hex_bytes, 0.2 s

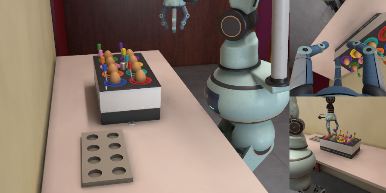R 120 358 1512, 1 100 0, -91 1 -42, 54, tips 0 -35 147, 31 17 147, -30 18 147. Base. Camera 655, 0 41 91, 100 1 0

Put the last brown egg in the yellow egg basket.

done
